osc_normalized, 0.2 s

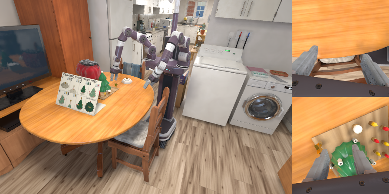R 401 -428 144, 15 -11 -98, 98 -8 16, 50. L 486 32 238, 2 -44 -90, -99 14 -9, 94. Base. Camera 1571 571 822, -77 -40 -50, -49 87 6

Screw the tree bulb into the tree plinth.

[0.183, 0.008, -0.030, 0.030, 0.110, 0.311, -0.07, 0.000, 0.000, 0.000, 0.000, 0.000, 0.000, -1.00, 0.000, 0.000, 0.000]
